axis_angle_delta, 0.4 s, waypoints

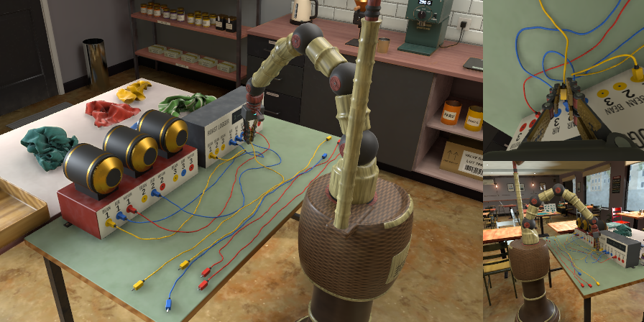R 656 -217 102, 16 -8 -98, 42 91 -1, 13. Base. Camera -507 1333 1135, 53 -68 -51, -78 -62 1

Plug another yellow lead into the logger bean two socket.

position: 1.3 8.8 -0.3; rotation: 0.00 0.00 1.00 17.9; gripper: 0.0
